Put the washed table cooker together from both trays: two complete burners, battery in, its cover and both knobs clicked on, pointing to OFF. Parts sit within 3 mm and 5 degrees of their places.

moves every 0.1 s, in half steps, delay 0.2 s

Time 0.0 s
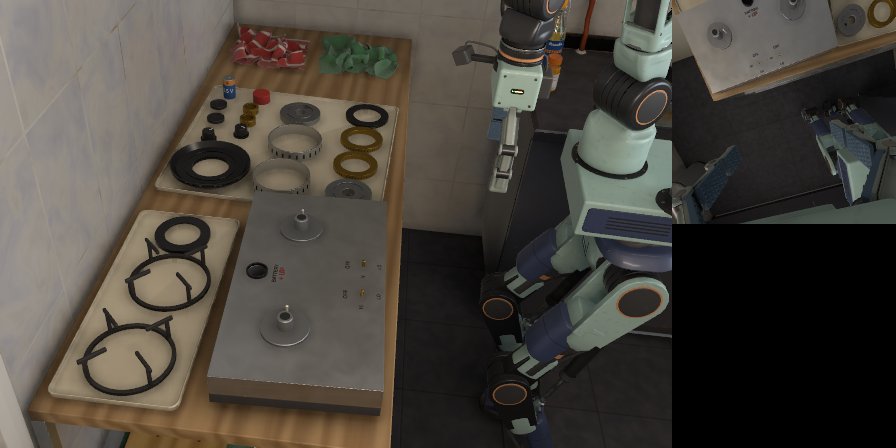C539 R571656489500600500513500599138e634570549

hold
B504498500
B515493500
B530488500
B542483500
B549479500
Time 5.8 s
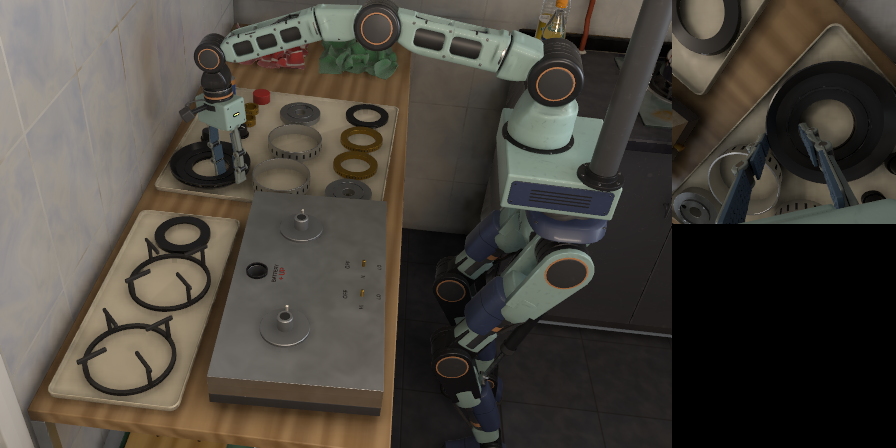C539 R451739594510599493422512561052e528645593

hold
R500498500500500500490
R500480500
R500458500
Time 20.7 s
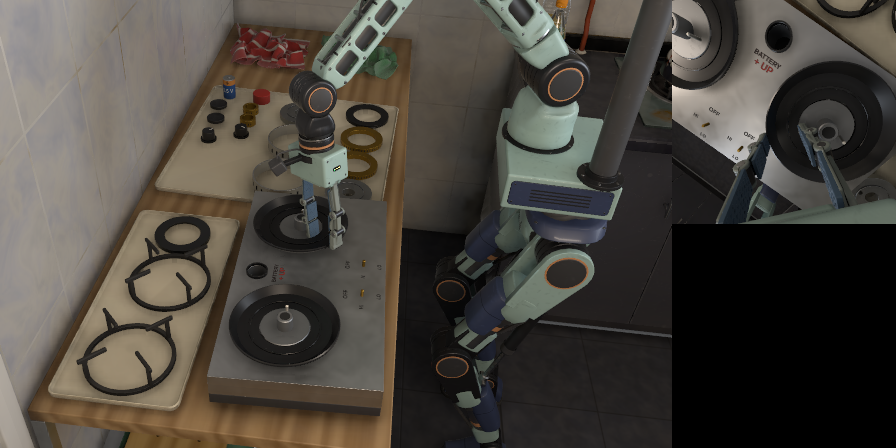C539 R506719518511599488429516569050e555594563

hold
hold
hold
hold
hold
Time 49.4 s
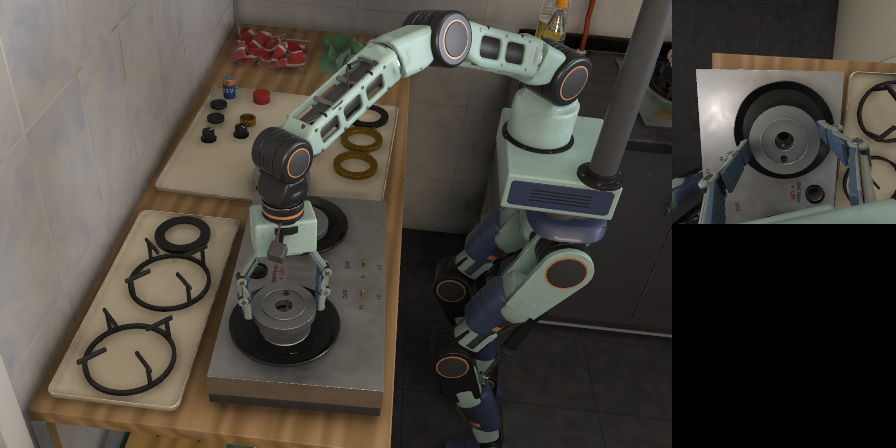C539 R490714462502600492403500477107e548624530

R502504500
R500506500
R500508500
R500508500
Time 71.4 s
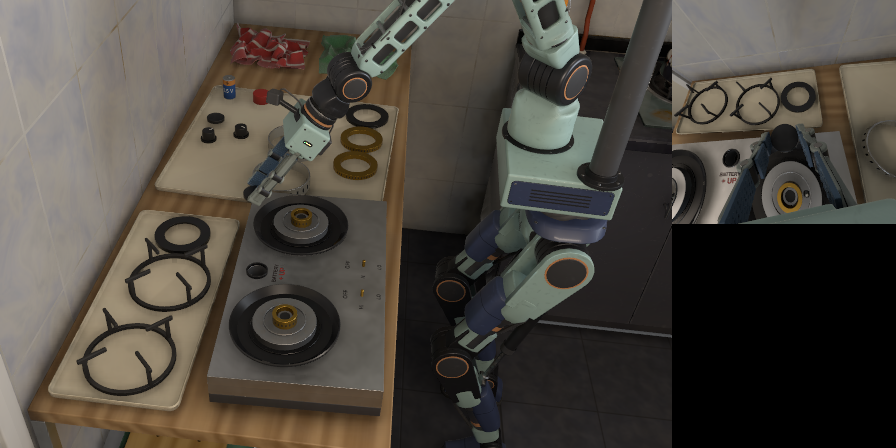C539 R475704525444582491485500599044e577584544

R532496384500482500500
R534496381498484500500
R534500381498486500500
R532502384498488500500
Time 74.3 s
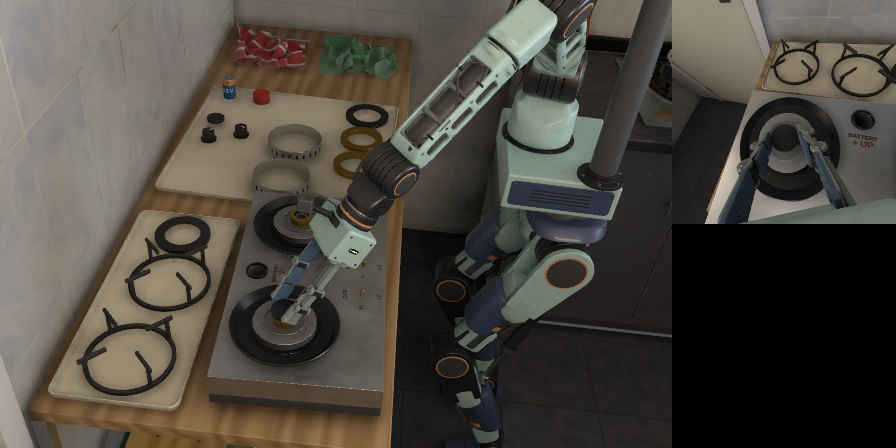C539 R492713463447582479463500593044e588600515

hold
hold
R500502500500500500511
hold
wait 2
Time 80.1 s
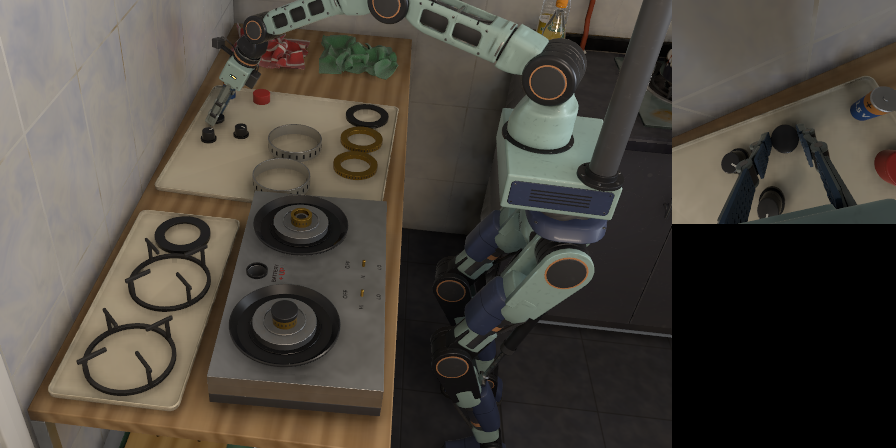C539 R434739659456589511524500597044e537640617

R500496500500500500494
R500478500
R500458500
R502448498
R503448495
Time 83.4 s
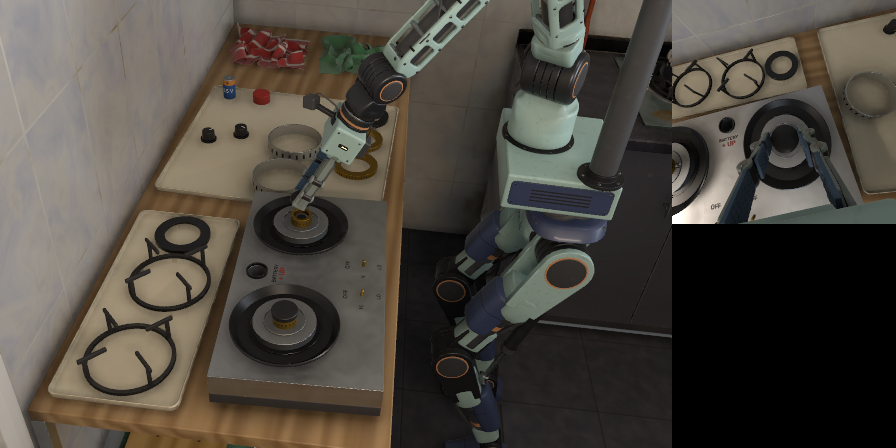C539 R496706530454589502504499600044e588581542

hold
hold
R498500498
hold
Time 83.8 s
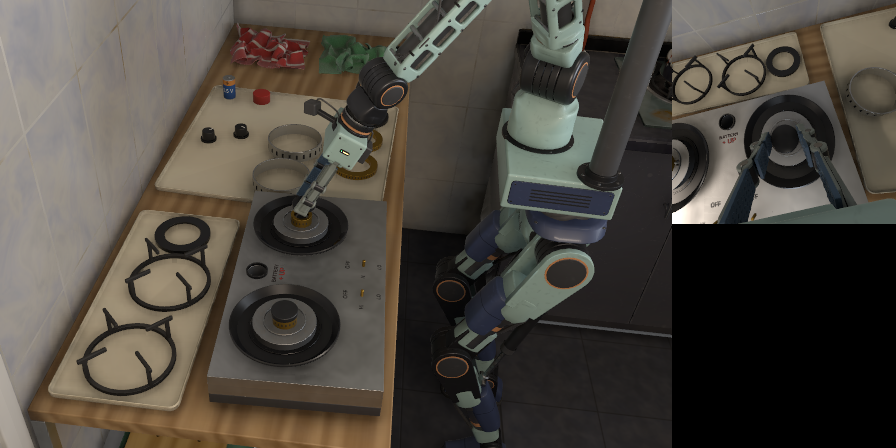C539 R496707530455589501503500600044e587580543

R498504500
R496504503
R496504501
R498506500
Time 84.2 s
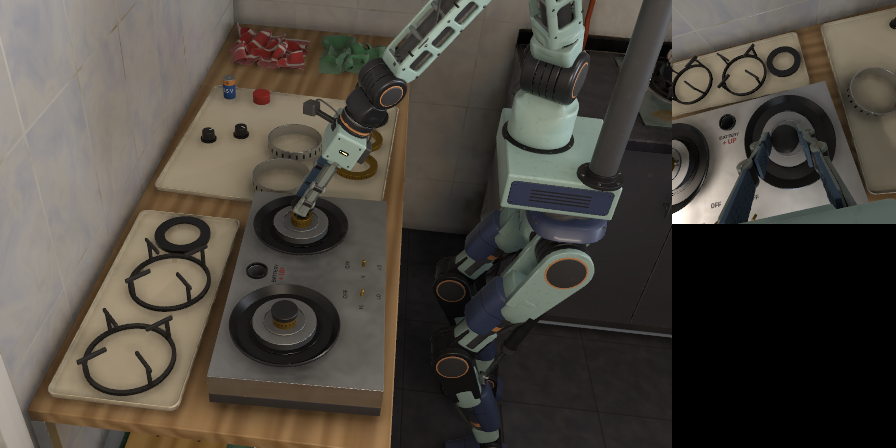C539 R496708529455589501503500600044e586581542

R500508500
R500510500
R500510500
R500510500
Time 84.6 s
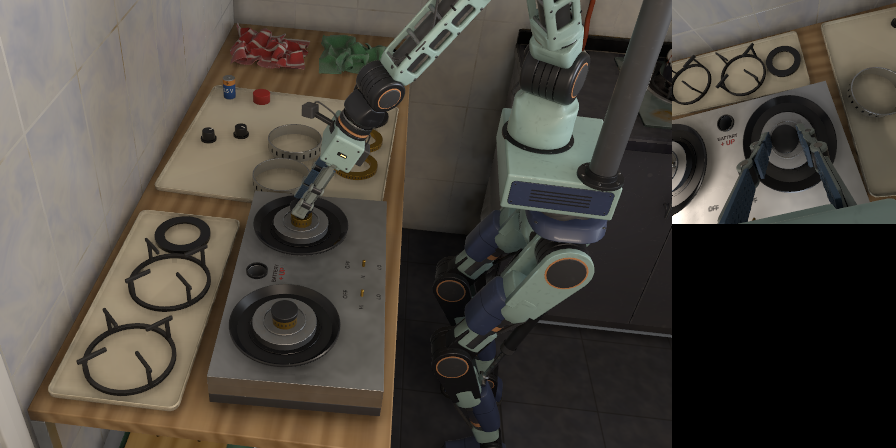C539 R495709530455589501503500600044e585582542

R500510500
R500510500
R500508500
hold
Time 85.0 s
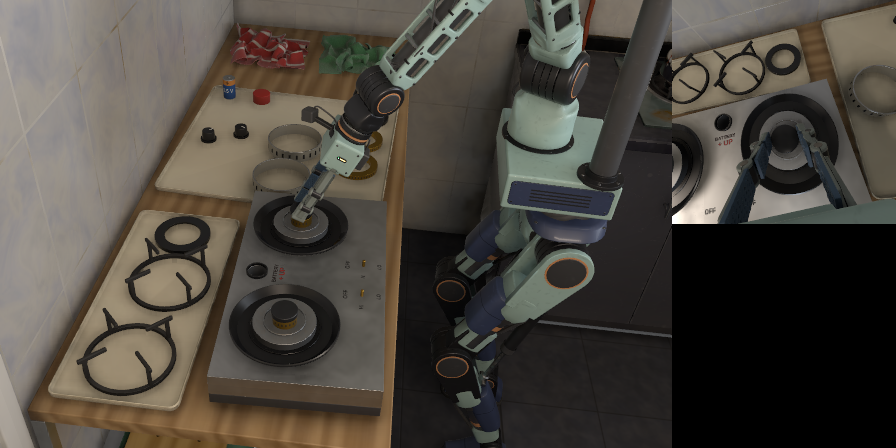C539 R495712530455589501503500600044e584583541

hold
R500500500
hold
R500500500500500500511
hold
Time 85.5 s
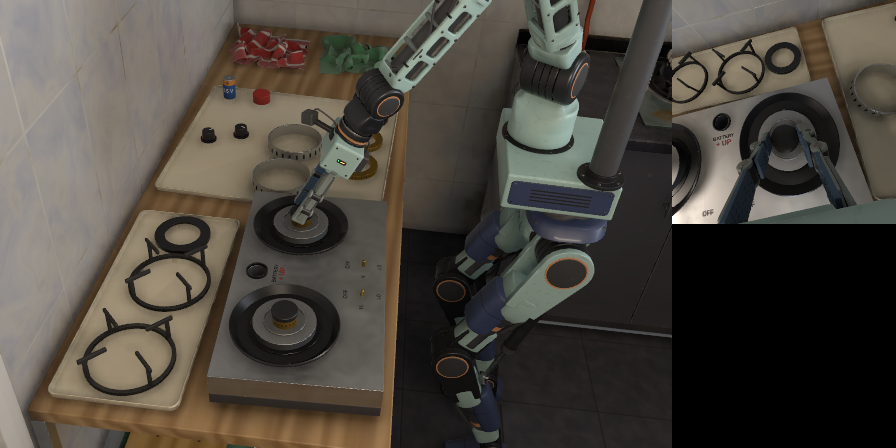C539 R495712530455589501503500600044e583583541

hold
hold
R500498500
R500482500
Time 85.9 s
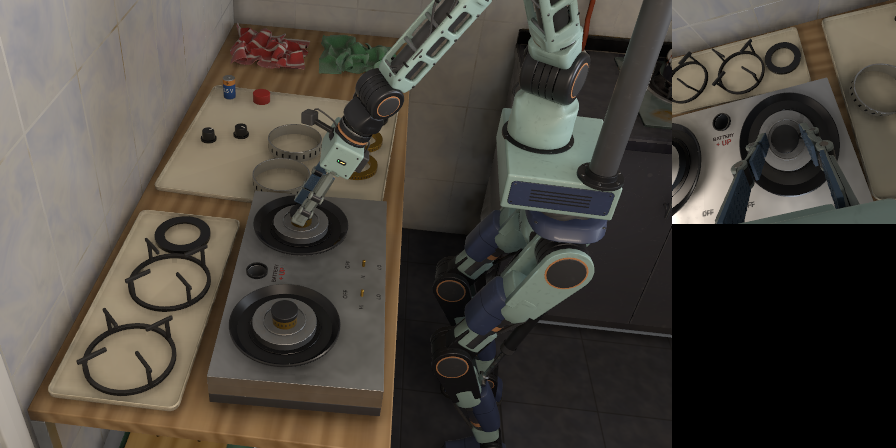C539 R495712530455589501503500600055e583583541

R500464502
R504462509
R507468523500502498504
R513480548499506496500
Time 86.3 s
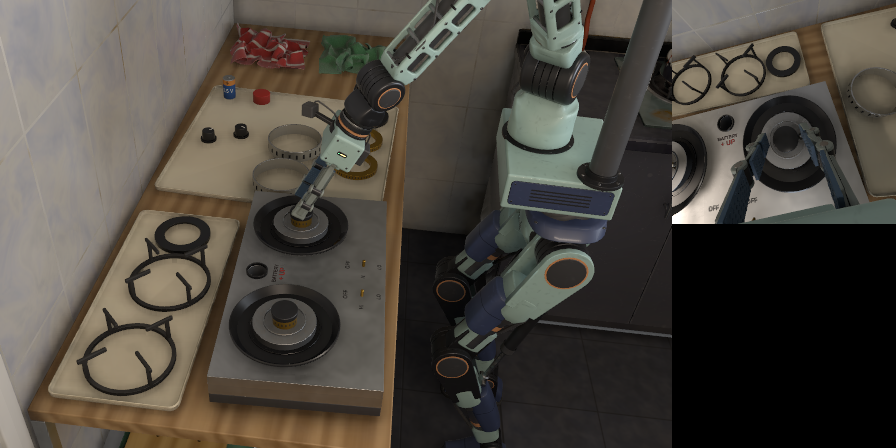C539 R495706530455589501503500600055e587580544

R520488571501510494512
R526498593500514492500
R531506606498518490514
R533512616498524488500
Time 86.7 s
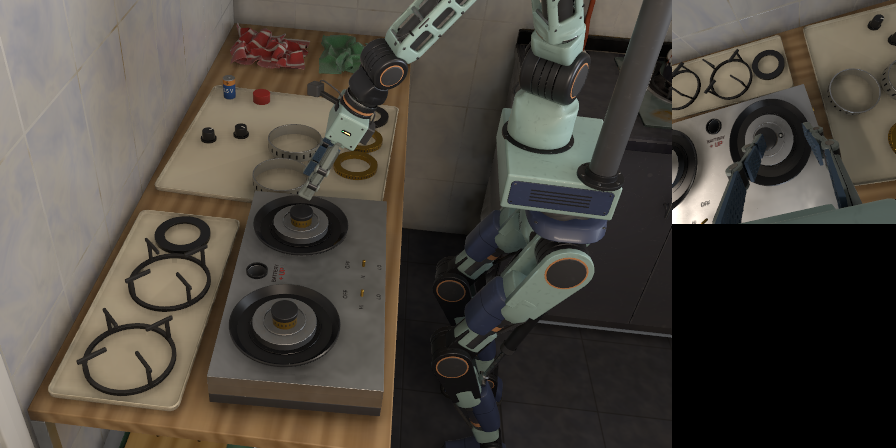C539 R500703545459591504510500599069e589576552

R533516616499526486514
R534522614497528484500
R533526618497530482515
R533526616495530483500
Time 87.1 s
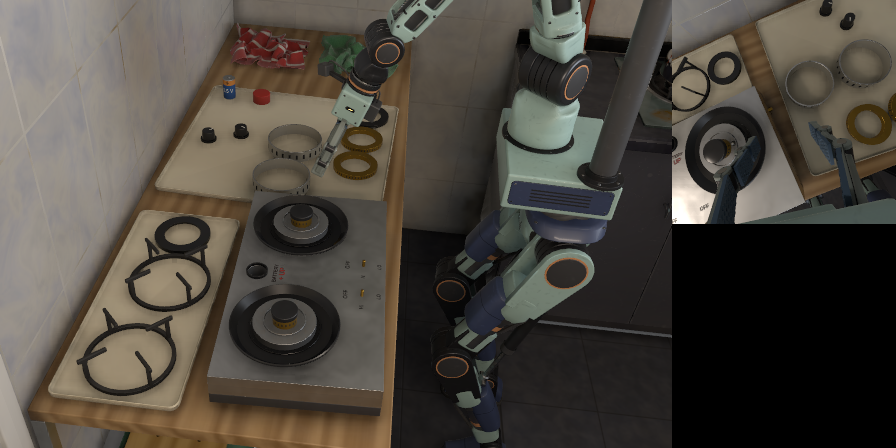C539 R507707570469595508529501596089e587574562

R532528614495532483515
R535530616493532485500
R533532616493532485513
R532534614491530485500
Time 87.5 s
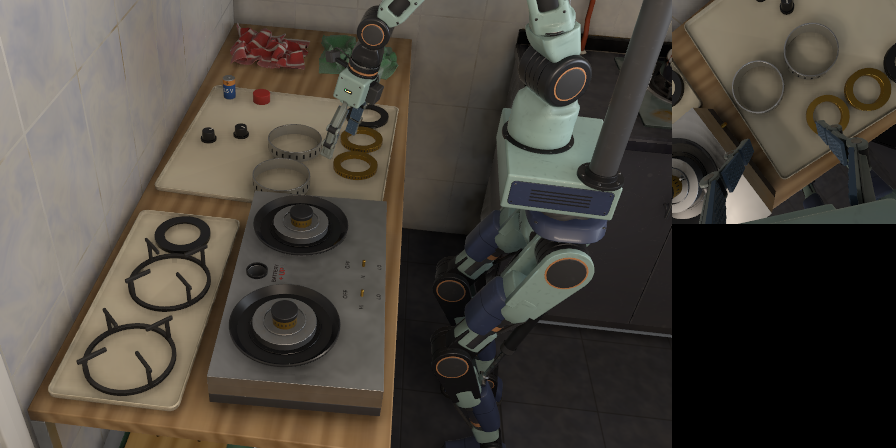C539 R515713596484598509551501586110e580576571

R532538610491528487500
R532540610492526489500
R531542606494522491500
R527542597495518493500
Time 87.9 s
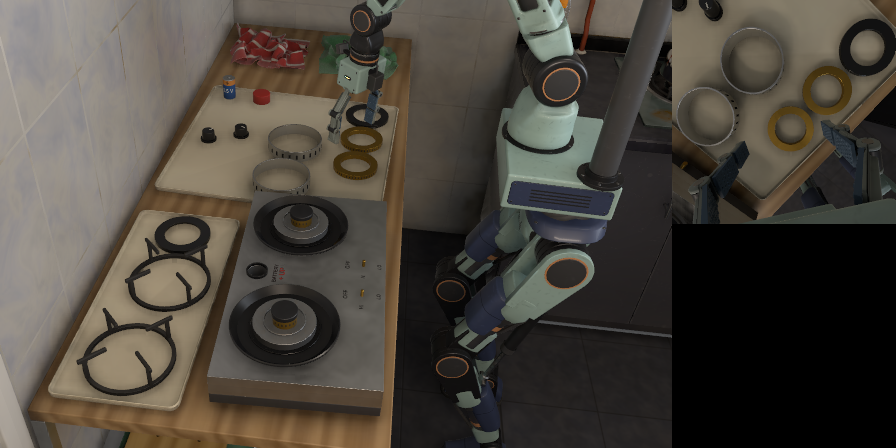C539 R522721620495600504568501573119e569582584

R522542583497514494500
R517540566497510496500
R513538546
R510532529
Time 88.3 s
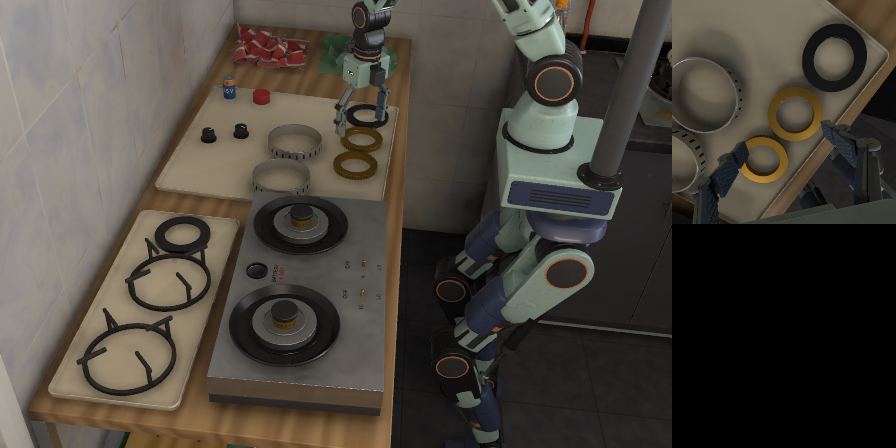C539 R527731639500600500576500565119e561590597

R505522513
R501512504
hold
R500500500500502500500
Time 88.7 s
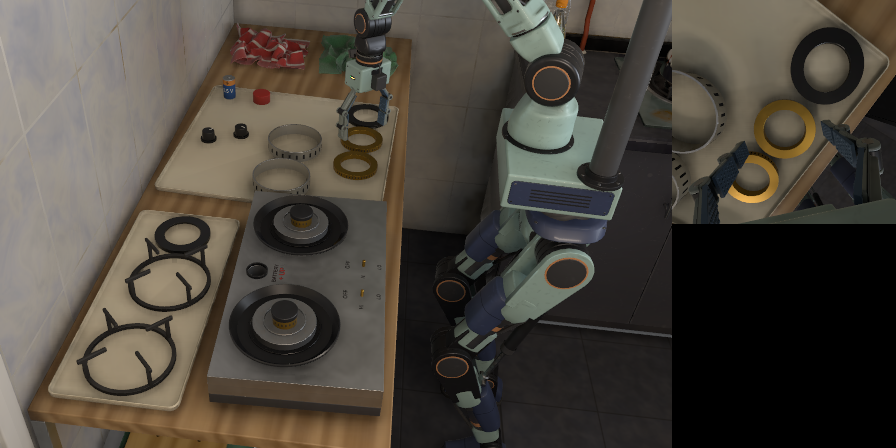C539 R528736643500600500576500565119e558594602

hold
R500502502
R499516504
R497530507e481522508
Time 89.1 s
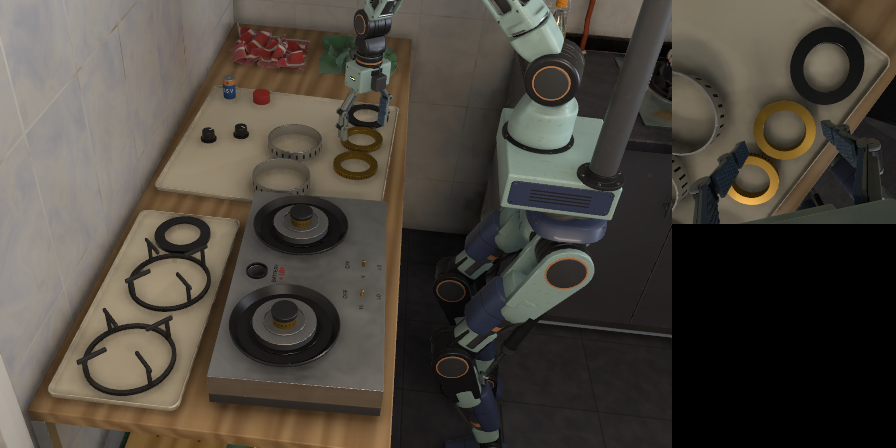C539 R528736643500600500577500564119e558594602

R497530507e481522508
R498522502502500500480e489514508
R500512500e495506505
Re498502502
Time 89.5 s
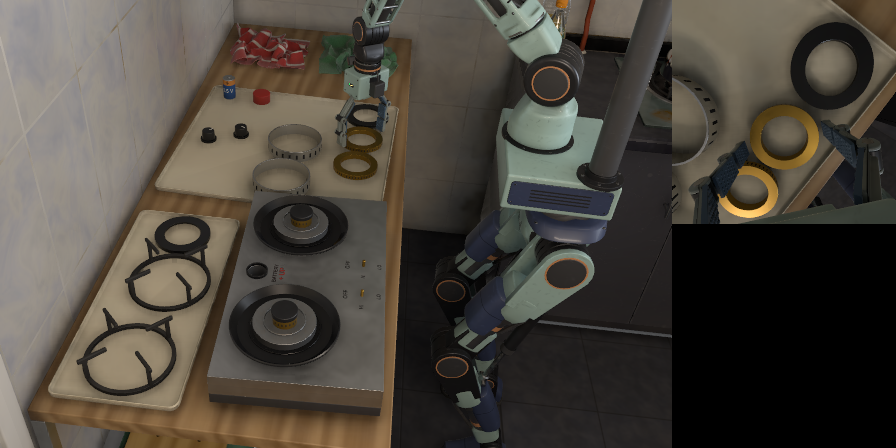C539 R528742644500600500577500564119e555598604

hold
hold
hold
R500496500500500500491
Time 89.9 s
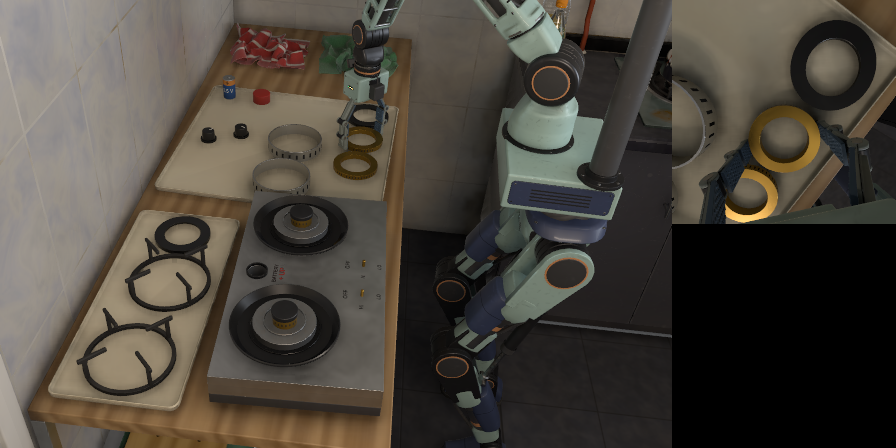C539 R528743644500600500577500564106e555598604

R500480500
R500460500
R502448498
R499444496
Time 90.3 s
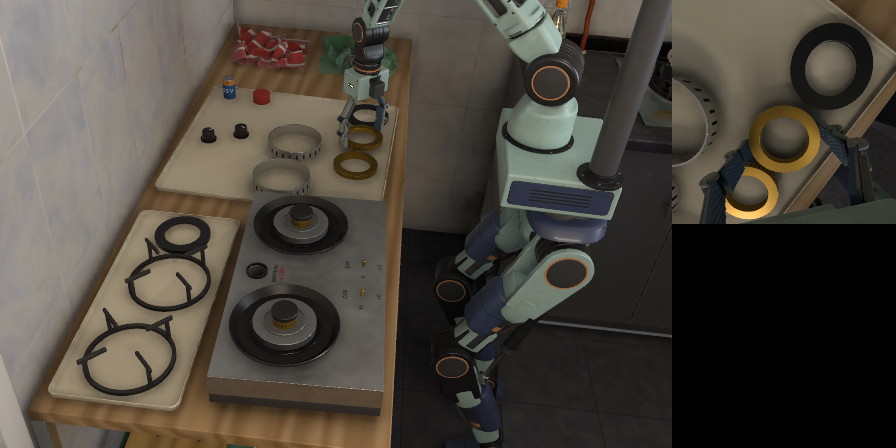C539 R528738644500600500577500564106e557595603

R494446481498496500500
R488450461500494500500
R482450436500490500500
R477450415500486498500
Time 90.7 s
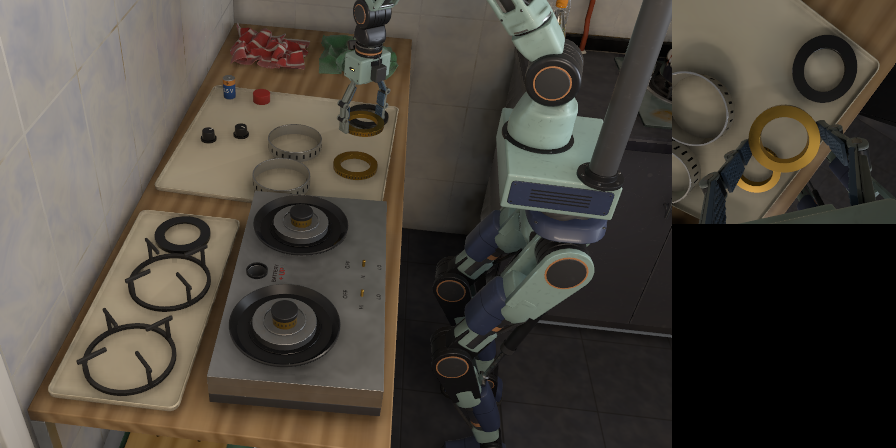C539 R527727640500600500575500566106e562588596

R471450402500482500500
R469454392498478500500
R468458390498476498500
R468462390500474498500e525484448
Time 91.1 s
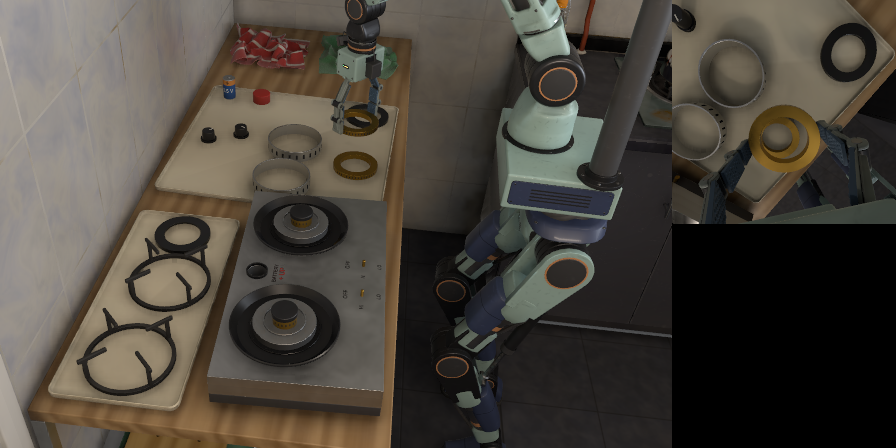C539 R520716619500600501566500575106e569581583

R466464386500472500500e523488453
R467466384498470500500e521490461
R468470386498470500500
R466472386498470500500
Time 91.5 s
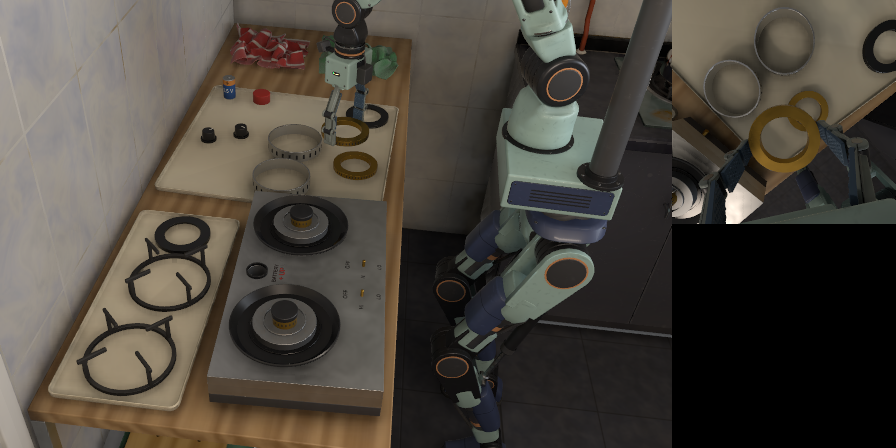C539 R513709594500600501549499587106e575578573

R465476384498470500500
R465480384498472500500
R467486384500472500500
R465492384500474500500
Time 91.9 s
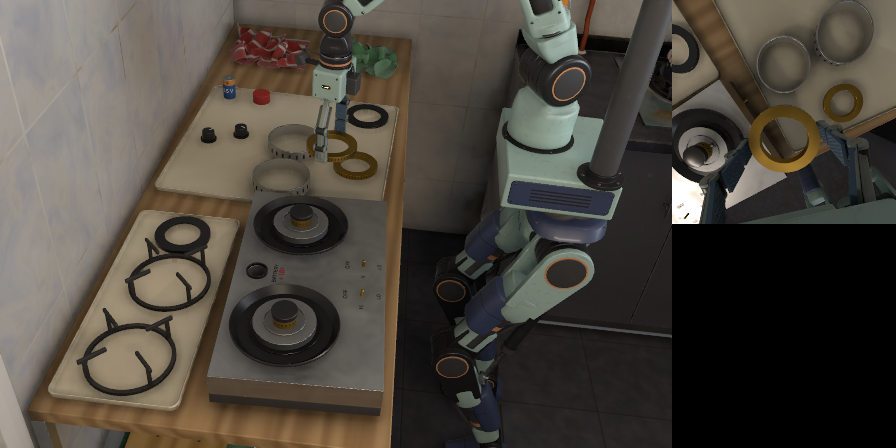C539 R506704569500600500528500596106e575579565

R465498384498476500500
R466508390498480502500
R473518403498484502500
R476528419498488500500
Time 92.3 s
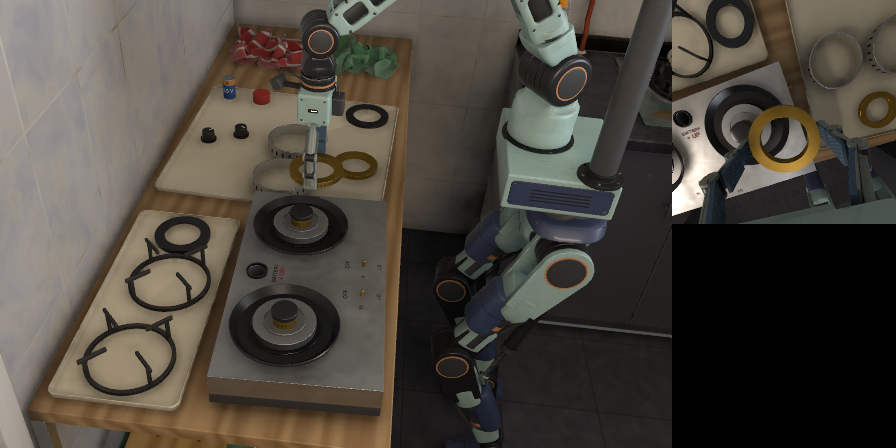C539 R498704544501600501510499599106e570584557

R483536446498494500500
R490540469498496502500
R495532485498498502500
R499522494
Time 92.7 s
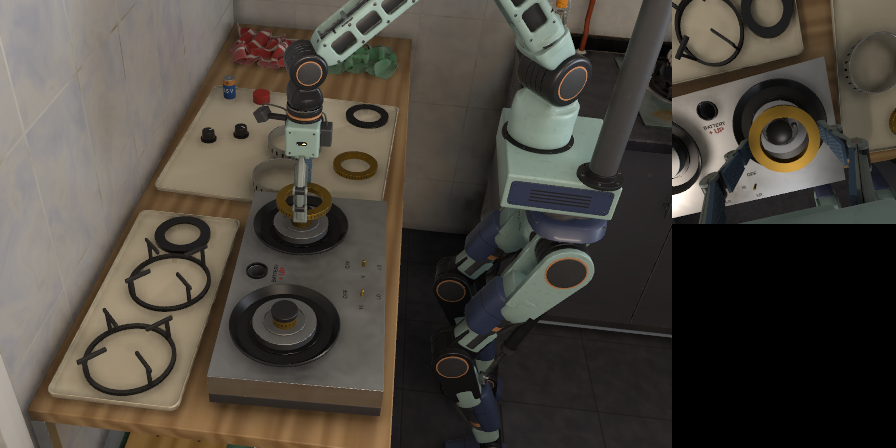C539 R494711530500600500504500600106e564590550

R500508500
hold
R500498502
hold
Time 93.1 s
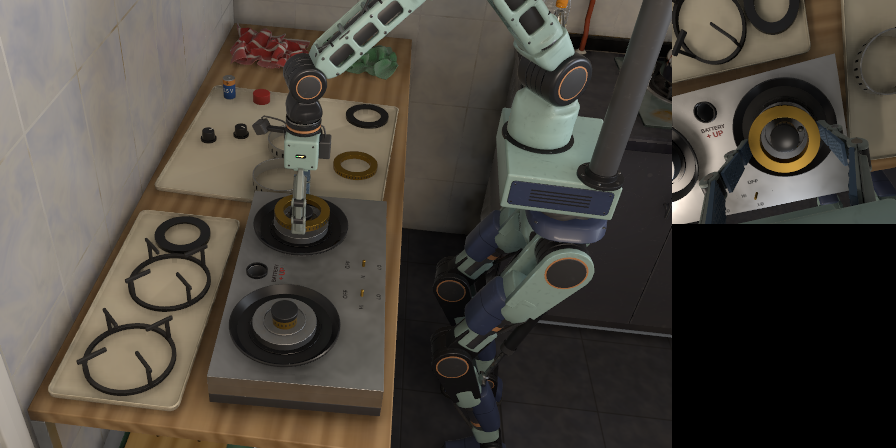C539 R494715530500600500503500600106e563592549

hold
R498502500
R498504500
R498506500
R498508500
R500510500
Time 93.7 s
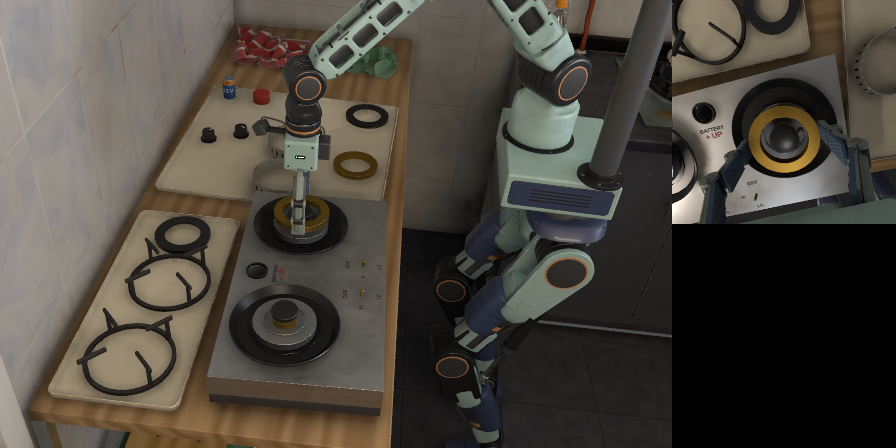C539 R494716530500600500503500600106e562592549

R500510500
R500508502e498506490
R500508502e498506490
R502504500e499504496
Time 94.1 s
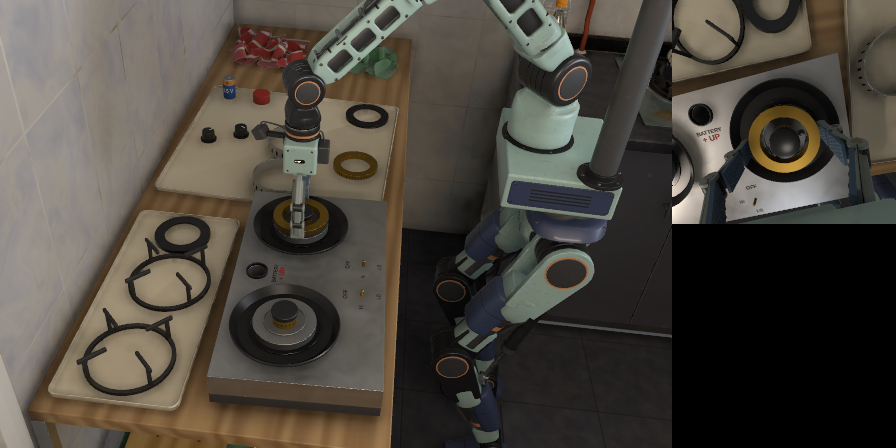C539 R494718530500600500503500600106e561594548

Re500502500
R500498500500500500500
hold
R500500500500500500511
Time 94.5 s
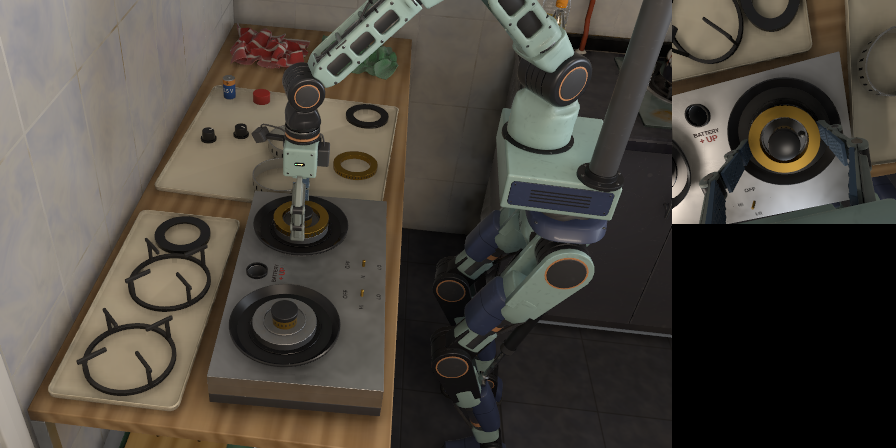C539 R494719530500600500503500600106e561594548

hold
hold
hold
R500498500
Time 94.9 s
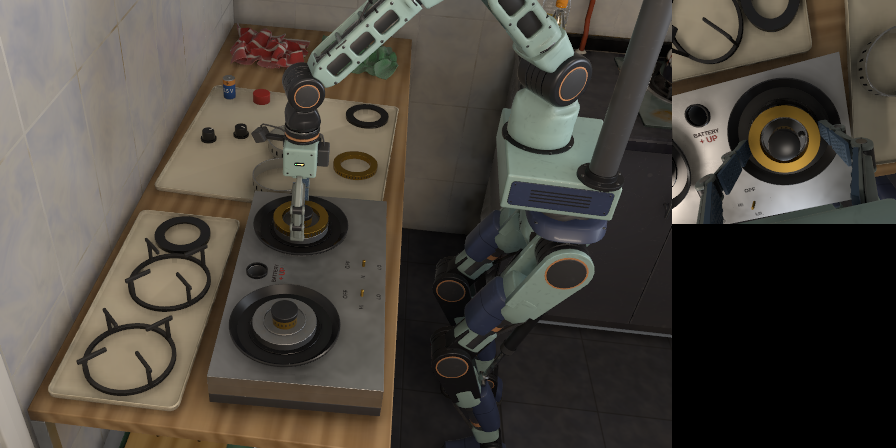C539 R494719530500600500503500600117e561594548

R500482500
R503462504
R505456515500502500500
R508460531500504500500
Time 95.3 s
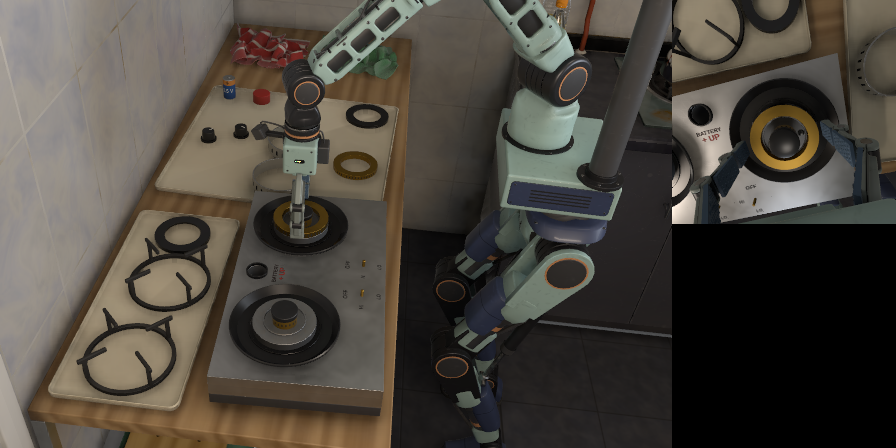C539 R494715530500600500503500600117e563592549

R515468558500506500500
R522474581500510500500
R526484601500516498500
R530494612500520498503
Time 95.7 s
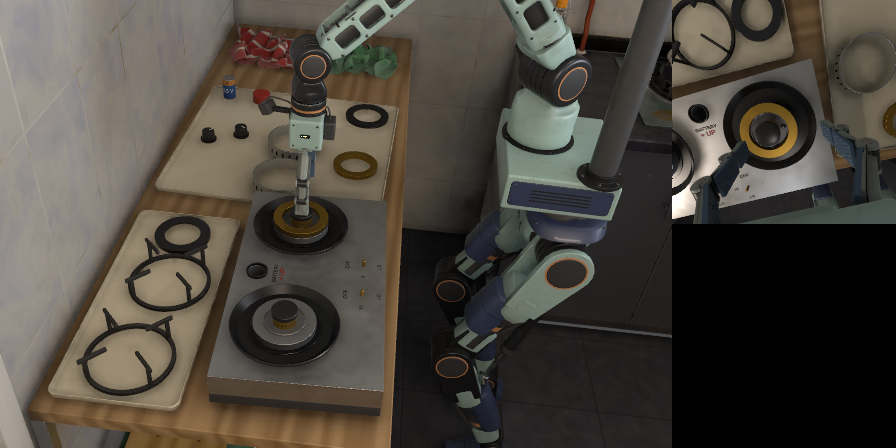C539 R497708542499600500508500600117e568586555

R531502618500522500500
R533504620502526500500
R533508618502528498500
R531512616500528498500
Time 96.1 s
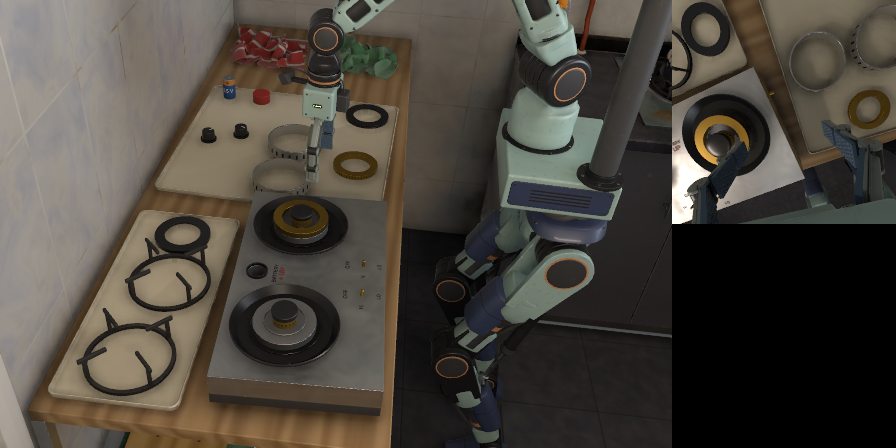C539 R504707567500600500525500597120e572581565

R531516618500530500500
R531518618502532500503
R531518616502532500500
R530520614502530500504
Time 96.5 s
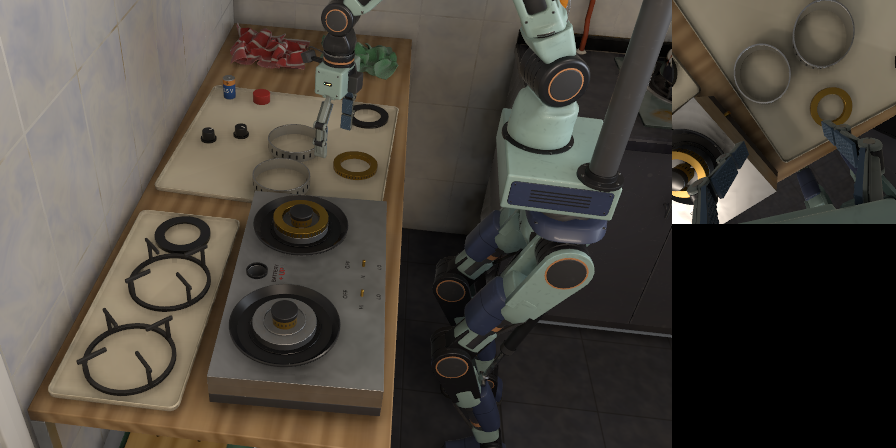C539 R511710593500600499547501588121e572580574

R533524618502532500500
R531524616502530500500
R531526616500530500500e472520542
R530526612500528500500e470524547
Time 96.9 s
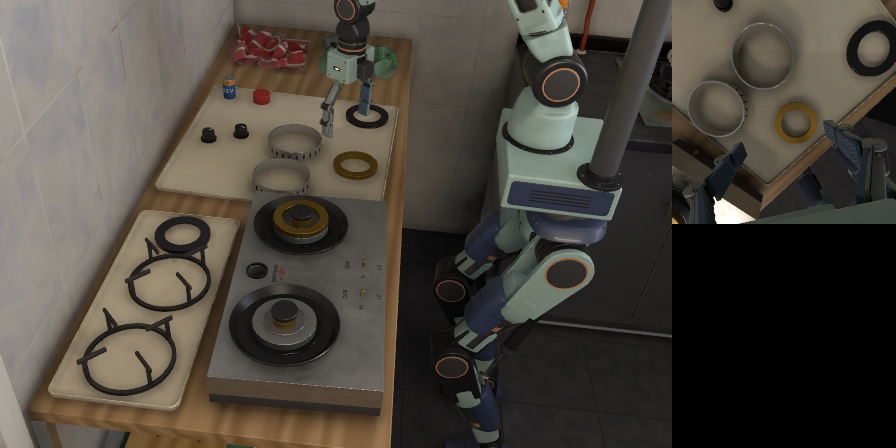C539 R518715619500600500566500575125e569582583

R529530617502528500500
R528532615502526500500
R530534610502522500500
R529534608502520502500
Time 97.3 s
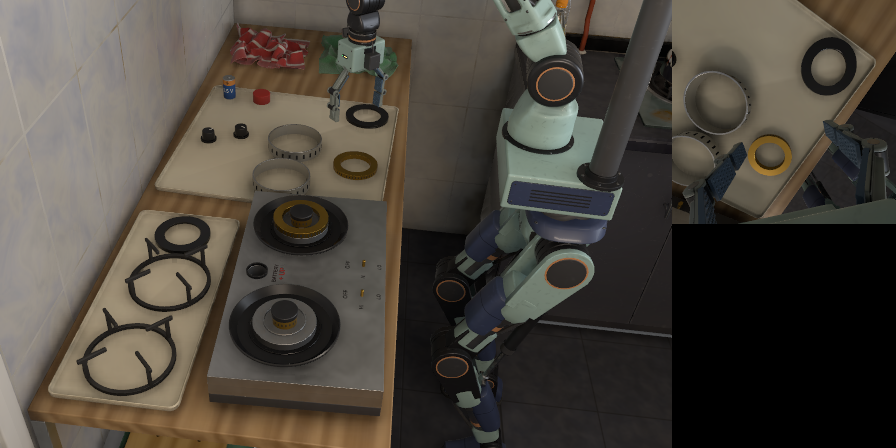C539 R525722644500600499580500559125e562589596

R525536599502516502500
R523536585502512500500
R517536566502508500500
R513534548
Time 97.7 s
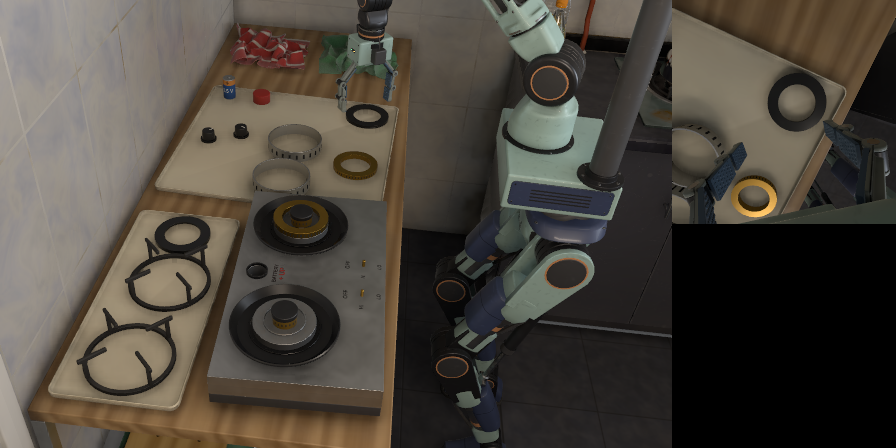C539 R531730666500600499587500549125e558597610

R508528531502502502500
R503522516
R501512506
hold
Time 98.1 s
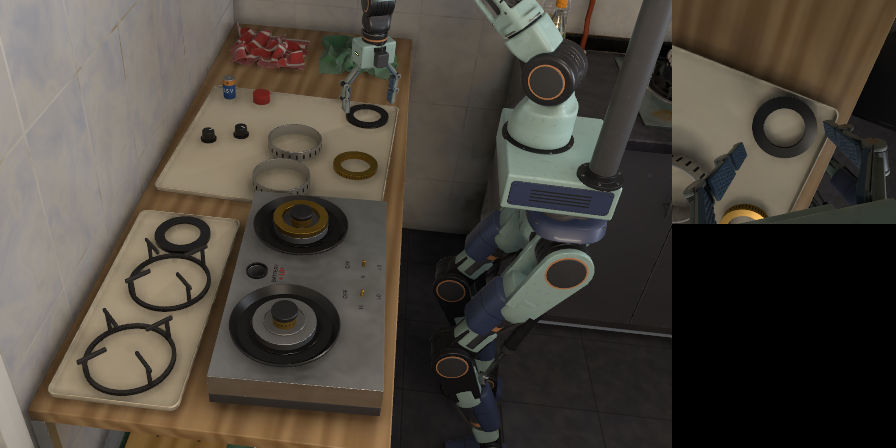C539 R533736673500600500588500547125e557603617

R500498500500500500500
hold
hold
R498516502
R497532507
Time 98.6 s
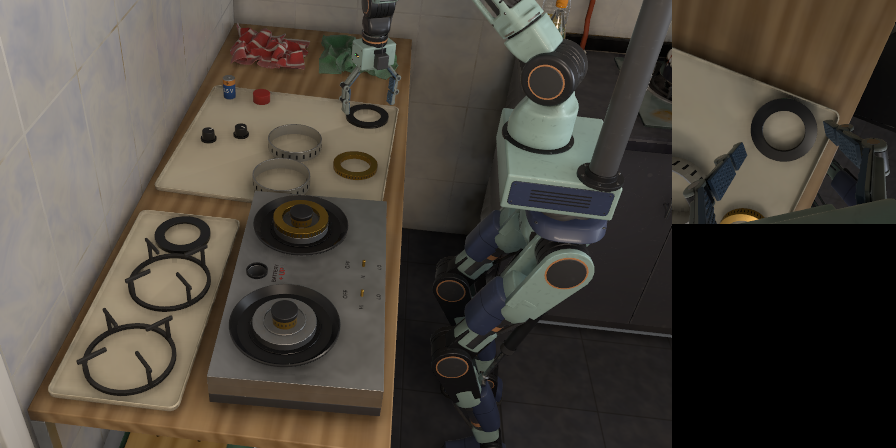C539 R533737674500600500588500547125e557603617

R499534506
R500526502500500500483
R500514500
hold
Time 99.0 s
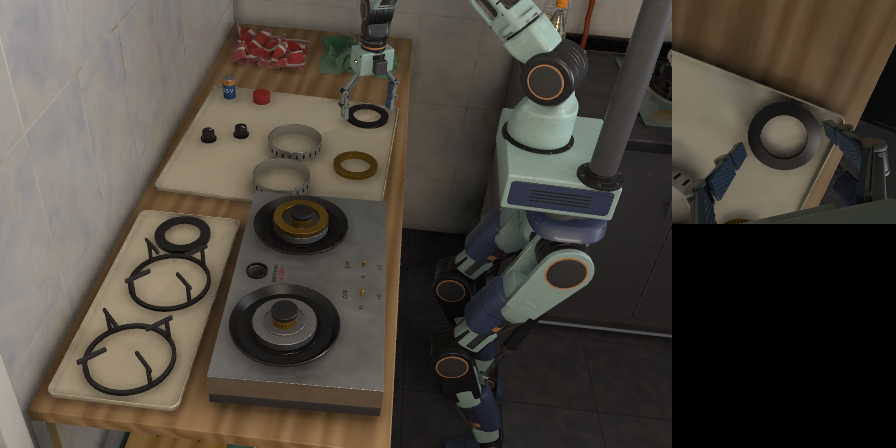C539 R533742675500600500588500547125e555607620

hold
hold
hold
R500496500
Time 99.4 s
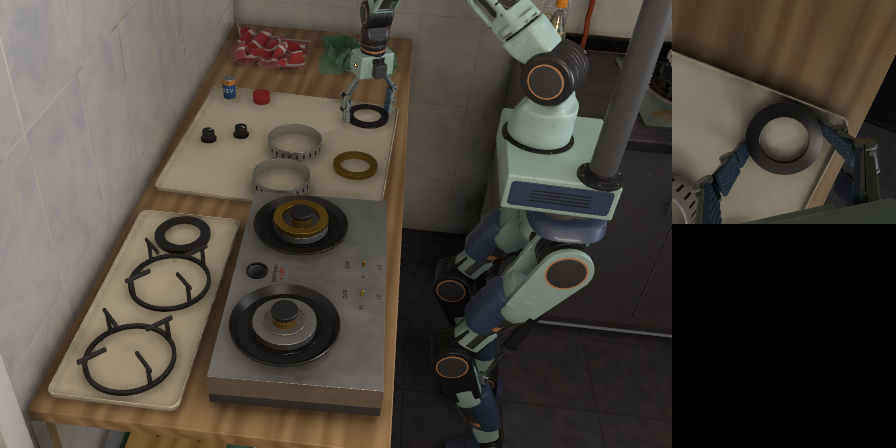C539 R533744675500600500588500547115e555608620

R500478500500500500490
R500460500
R500450498
R499450496
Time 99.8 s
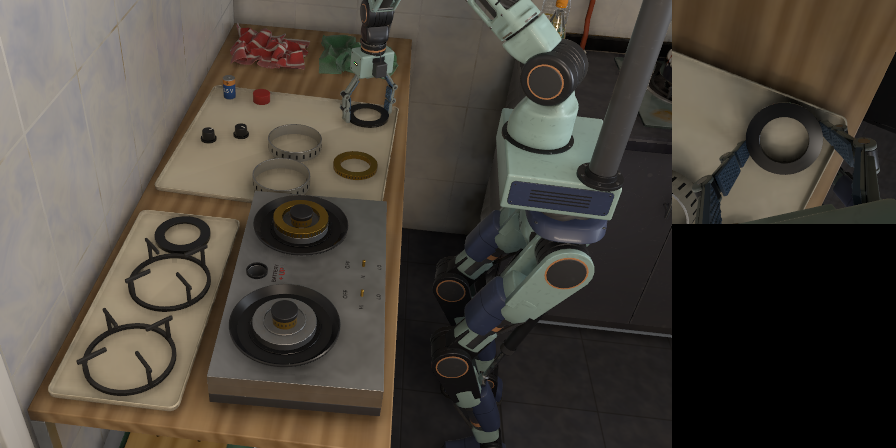C539 R532740675500600500588500547115e556605619

R496454480500498500500
R491458463500496500500
R484458438500492500500
R480460418500488498500
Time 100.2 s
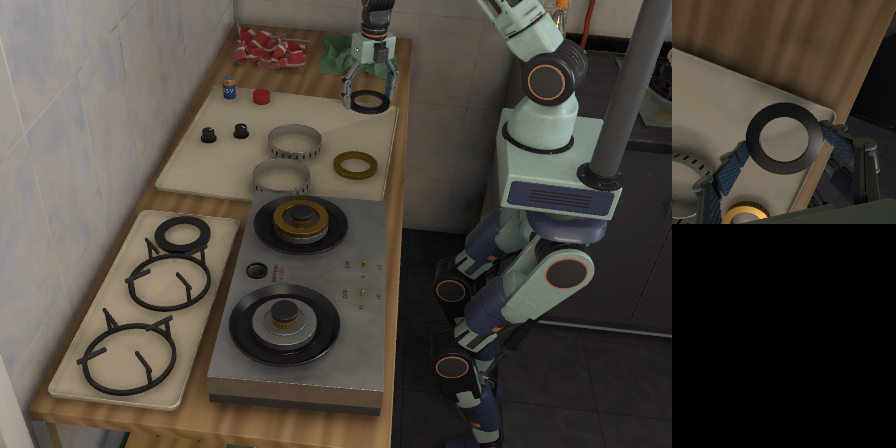C539 R532730672500600500588500548115e559598612

R474460399500484498500e511460429
R470462388498480498500e516460426
R470466386498476500500
R472470387498474500500
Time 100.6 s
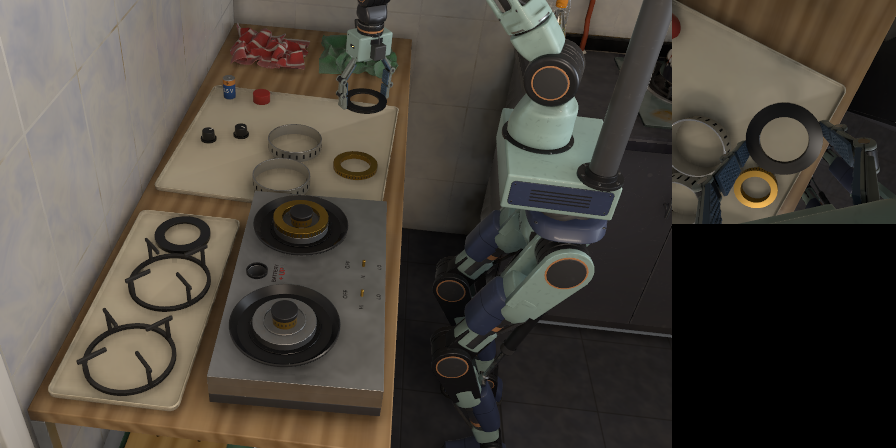C539 R527721653500600501582500557115e563588597

R472472385498474498500
R469474384500472498500
R469474384500470500500
R471476383498470500500
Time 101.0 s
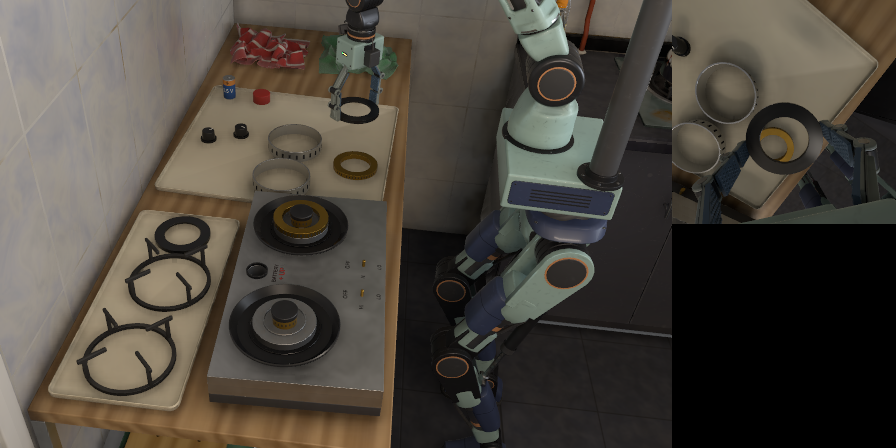C539 R520715627500600500570500572115e569582584

R469478384498468500500
R469482384498468500500
R469482382498470500500
R469484384500470500500
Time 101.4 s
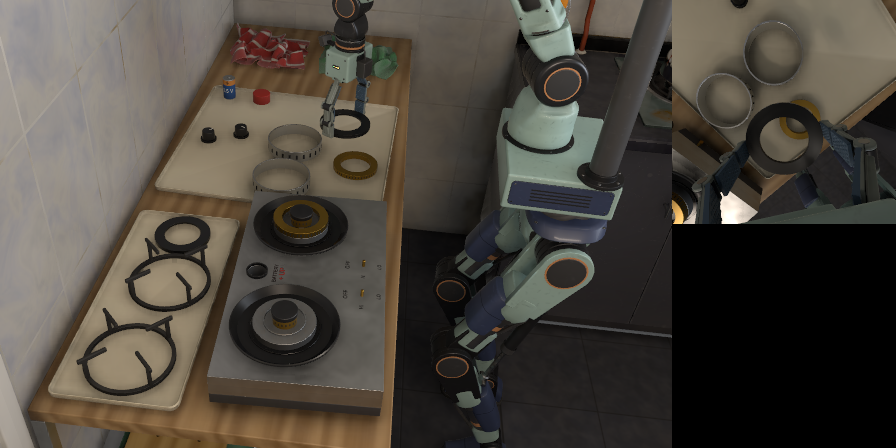C539 R513710602500600501551500586115e573579575

R469486382500470500500
R469488380498470498500
R467490382498472500500e490512459
R469494384498476500500e487516456
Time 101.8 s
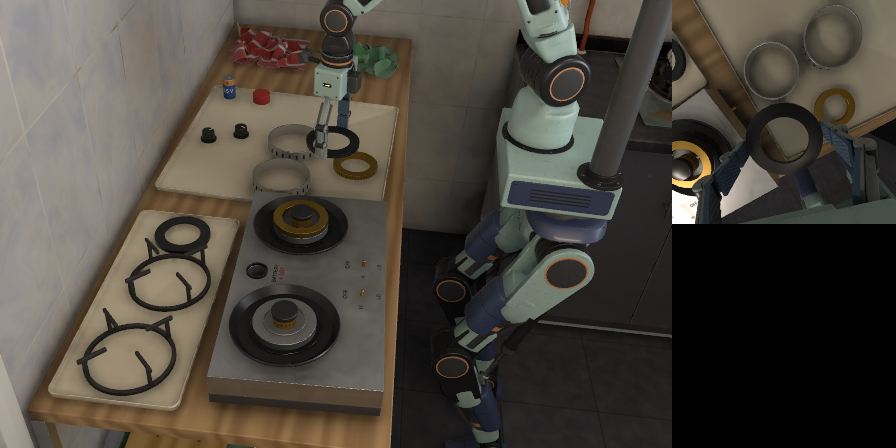C539 R506706576500600501530499595115e573580567

R471500383498478500500
R470504388498480500500
R472510397500484500500
R477516411500488502500
